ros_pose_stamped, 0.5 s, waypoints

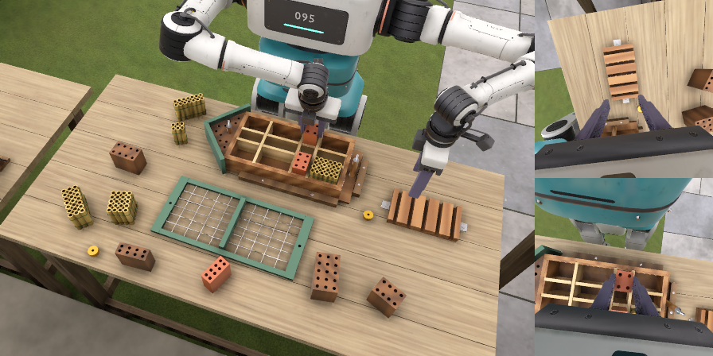R 249 72 95, -28 0 -96, 1 100 0, 37. L 360 360 143, 0 0 -100, 100 0 0, 67. Base. Camera 1034 201 1029, -53 -17 -83, -32 95 1
right_pose: {position: {x: 0.2492, y: 0.0722, z: 0.0950}, orientation: {x: -0.002, y: -0.990, z: -0.002, w: 0.140}}
right_gripper: {position: 0.0374}
left_pose: {position: {x: 0.3598, y: 0.3600, z: 0.1432}, orientation: {x: 0.709, y: 0.705, z: 0.001, w: 0.000}}
left_gripper: {position: 0.0665}
base: {forward: 0.0000, left: 0.0000, turn_left: 0.000}

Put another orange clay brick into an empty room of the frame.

right_pose: {position: {x: 0.2489, y: 0.0721, z: 0.0824}, orientation: {x: -0.003, y: -0.990, z: 0.000, w: 0.144}}
right_gripper: {position: 0.0262}
left_pose: {position: {x: 0.3597, y: 0.3597, z: 0.1432}, orientation: {x: 0.709, y: 0.705, z: 0.002, w: 0.003}}
